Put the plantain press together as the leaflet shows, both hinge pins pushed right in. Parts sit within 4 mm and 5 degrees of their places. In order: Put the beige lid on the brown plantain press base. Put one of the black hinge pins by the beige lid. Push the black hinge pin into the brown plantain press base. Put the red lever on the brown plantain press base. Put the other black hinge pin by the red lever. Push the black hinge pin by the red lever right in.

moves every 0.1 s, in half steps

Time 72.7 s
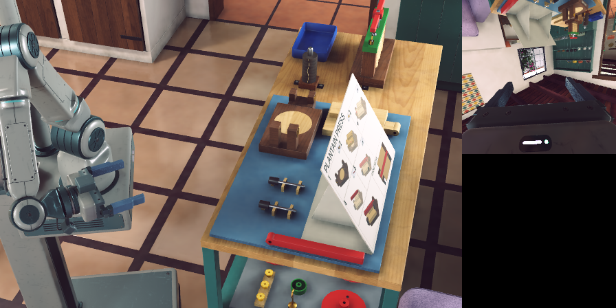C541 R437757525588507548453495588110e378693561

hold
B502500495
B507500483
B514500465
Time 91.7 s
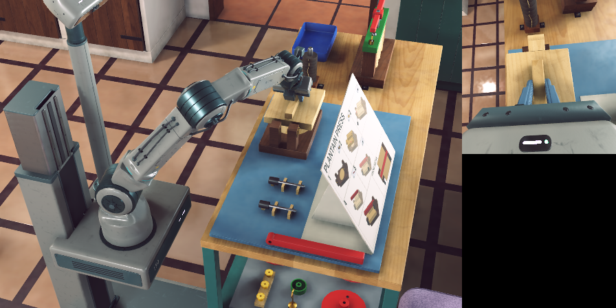C541 R540819677517585549595500468024e474751583

hold
hold
hold
hold
R499504498
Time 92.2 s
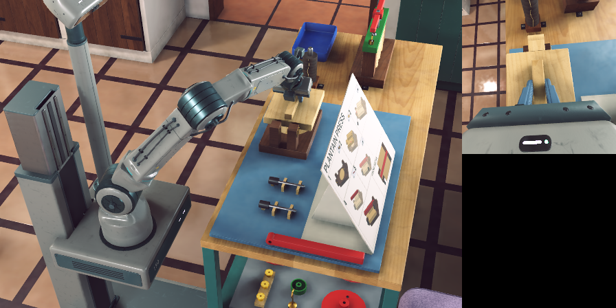C541 R540819677516585550595500469024e474751583

R498512496
R497516495
R497512495
R498508496
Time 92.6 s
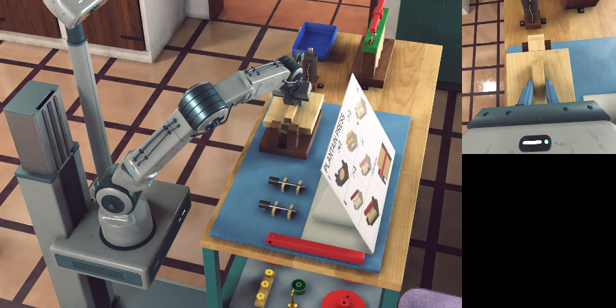C541 R539823677516585550595500469024e475752582

R499506498
R499508498
R498510496
R497518495
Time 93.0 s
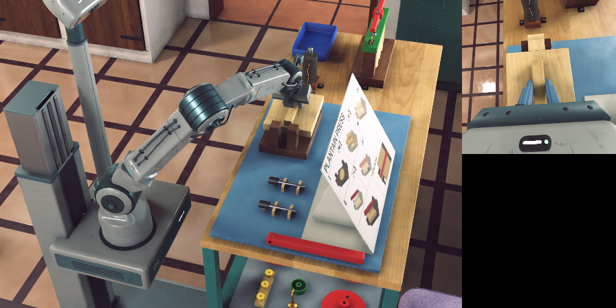C541 R539825676517585551595500469024e475752582

R496526493
R497528495
R498526496
R498526496
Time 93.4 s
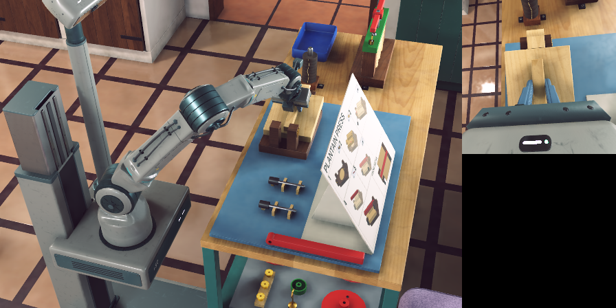C541 R539827676517584551595500469024e476753581

R498530496
hold
hold
R498526496
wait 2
R499512498496500502500
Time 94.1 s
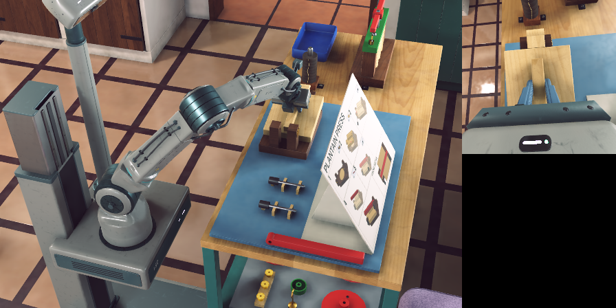C541 R539828676517584551595500469024e476753581

R499496498
R499484498495500503500
R498472501492500502500
R499470503490500503500
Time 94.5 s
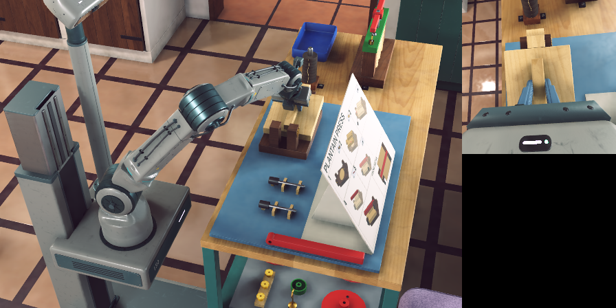C541 R539826675516586548595500469024e475752582

R499478503487500505500
R500486500487500505500
R498488501490500503500
hold
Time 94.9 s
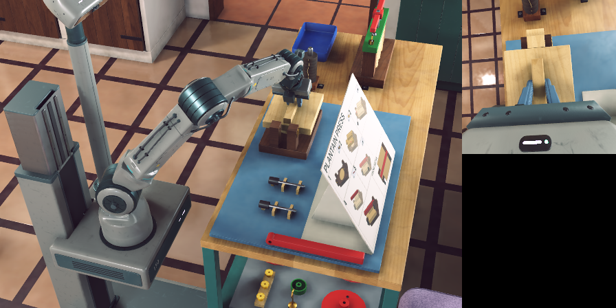C541 R539823676514590541595500468024e474751587

R499494498
hold
hold
hold
R503502501
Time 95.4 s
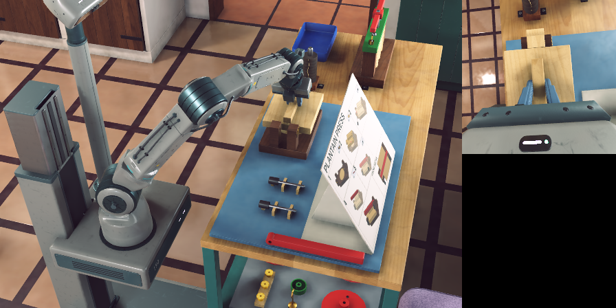C541 R539822676514591540595500468024e474751587

R504506503
R503508501
R499506498
R498508496
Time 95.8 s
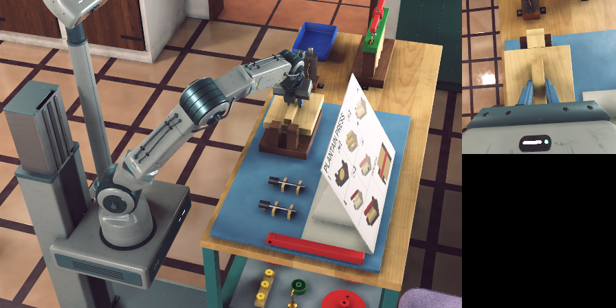C541 R539824676514590540595500468024e475752588

R498512496
R498518496
R499526494
R499528494
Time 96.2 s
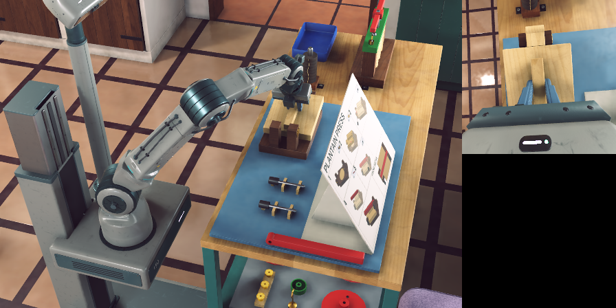C541 R539828675514590541595500468024e476753587

R497526495
R497528495
R497530495
R497530495
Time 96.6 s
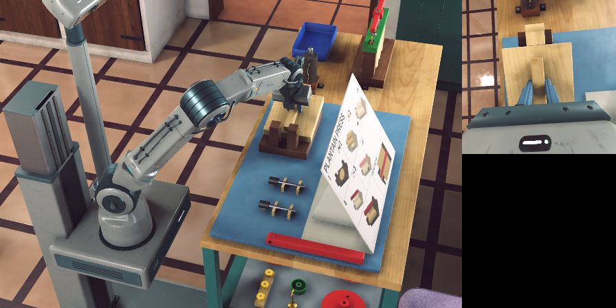C541 R539828675514589542595500469024e476753586

hold
hold
R498512496496500502500
R499498498
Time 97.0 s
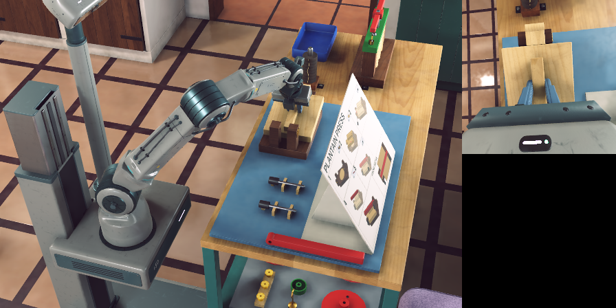C541 R539828675514589542595500469024e476753586

R497484499
R498472501492500502500
R499470503488500504500
R498478501487500505500
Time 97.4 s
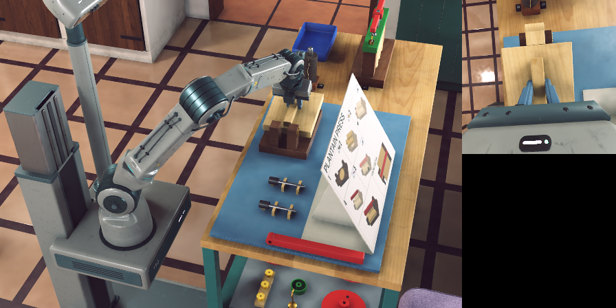C541 R539824675512593536595500468024e475752589

R499486498488500504500
R499486498490500503500
hold
hold
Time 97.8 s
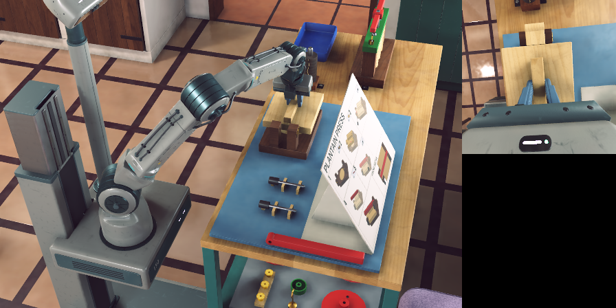C541 R539823675510595531595500468024e475753592

hold
hold
hold
R500500500
R501506502
